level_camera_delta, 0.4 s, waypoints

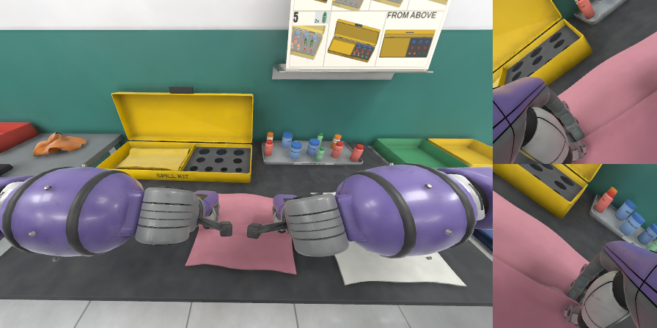R 84 392 237, 0 100 2, 6 -2 100, 2, tips 16 42 122, 21 59 125, 4 59 124, -12 56 122. L -90 392 248, 0 100 2, -6 2 -100, 1, tips 16 -41 122, 20 -57 124, 4 -57 125, -13 -54 122. Base. Head 0 38. Camera 413, 0 62 79, 100 0 0

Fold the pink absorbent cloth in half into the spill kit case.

R500479501500500500498t501511496i499490497m500495499r500499499 L500479500500500500499t501486495i500509497m501504498r500501500 B500500500
